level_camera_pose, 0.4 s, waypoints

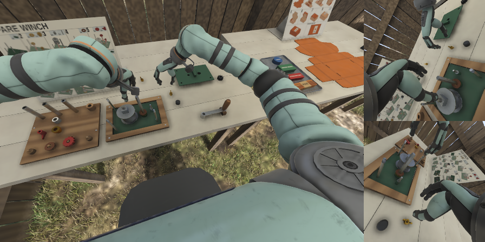R -57 384 418, 0 100 0, -100 0 6, 37, tips 12 14 104, 20 64 105, 5 64 105. L -177 329 306, -16 99 1, -7 0 -100, 54, tips 12 -6 104, 20 -73 106, 5 -73 105. Base. Camera 500, 3 87 50, 100 -4 0
R486596354500600500400500506037t500500500i500500500m500500500 L456582326484599501493500400054t500500500i500500500m500500500 B500500500

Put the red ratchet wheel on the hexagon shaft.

R485596354500600500400500506037 L421583308493600500488500401054
